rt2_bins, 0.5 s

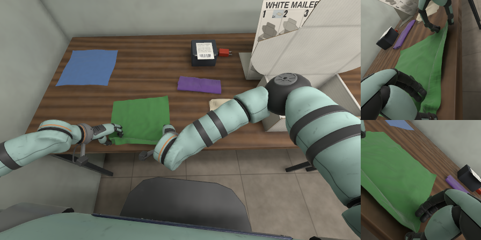R 330 85 19, -2 10 -100, 99 10 -1, 28, tips 12 19 104, 18 60 105, 4 60 105. L 316 284 18, -1 0 -100, -80 60 1, 32, tips 12 -17 105, 18 -62 105, 3 -61 105. Base. Head 6 54. Camera 130 9 565, 47 6 -88, 10 -100 -1

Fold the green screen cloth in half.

0 117 126 128 128 128 128 170 128 128 128 128 128 128 128 128 128 120 132 127 128 128 128 159 128 128 128 128 128 128 128 128 128 128 128 128 128 128
